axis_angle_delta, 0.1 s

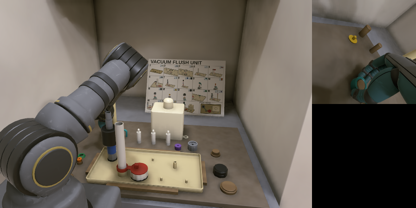R 584 96 34, 0 0 -100, 93 36 0, 22, tips 13 22 104, 18 57 105, 3 57 105. Base. Camera -222 -237 541, 91 12 -40, 13 -99 0

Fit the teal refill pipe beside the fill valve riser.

position: -0.2 -0.1 4.2; rotation: -0.01 0.00 -1.00 1.8; gripper: 0.7; thumb: 0.1 1.2 -0.3; index: -0.1 -0.7 -0.2; middle: 0.0 -0.5 -0.1
base: 0.0 0.0 0.0
